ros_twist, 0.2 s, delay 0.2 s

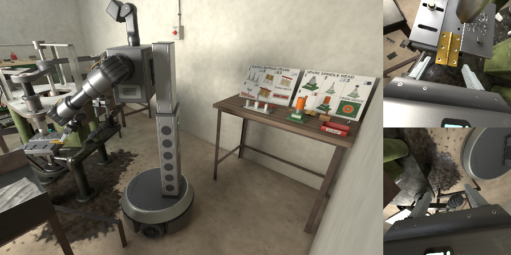R 416 -174 763, 3 14 -99, -98 19 0, 82. L 596 25 685, 61 11 -79, 18 -98 0, 76. Base. Camera -327 1132 1330, 5 -90 -44, -100 -6 0

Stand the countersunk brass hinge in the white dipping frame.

right_twist: {linear: {x: 0.000, y: 0.000, z: 0.000}, angular: {x: 0.00, y: 0.00, z: 0.00}}
right_gripper: {position: 0.082}
left_twist: {linear: {x: 0.033, y: 0.005, z: -0.051}, angular: {x: 0.02, y: 0.00, z: 0.02}}
left_gripper: {position: 0.076}
cmd_vel: {linear: {x: 0.000, y: 0.000}, angular: {z: 0.00}}
